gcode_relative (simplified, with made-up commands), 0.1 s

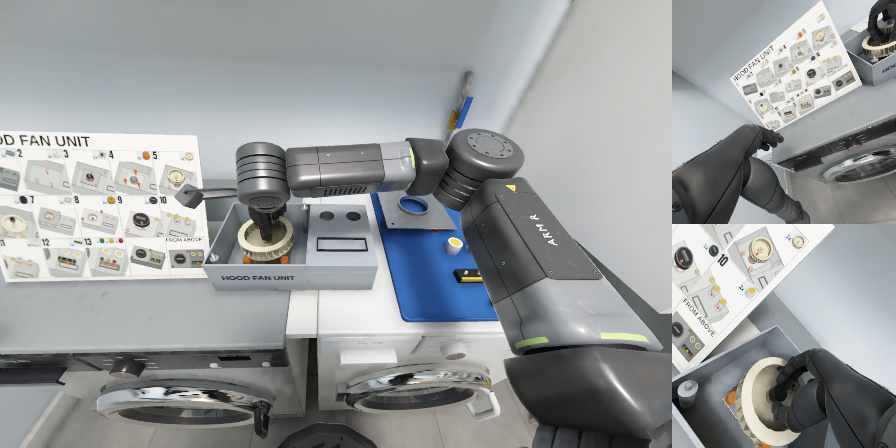R 531 -20 89, 0 0 -100, 100 0 0, 24, tips 14 28 124, 24 68 125, 7 67 125, -10 40 62, -21 40 55. L 332 422 204, 0 0 -100, -100 9 0, 96, tips 15 12 123, 21 -106 124, 4 -106 125, -13 -107 122, -28 -104 102. Base. Head -20 35. Camera 142 -28 445, 69 -28 -67, -34 -94 5

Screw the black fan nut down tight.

T1 G91 G1 X0.1 Y0.4 Z-1.0 A0.0 B0.0 C4.7 S26.2
T1 M100 (thumb) 0.4 -1.0 0.0
T1 M100 (ring) 0.1 -0.1 1.5
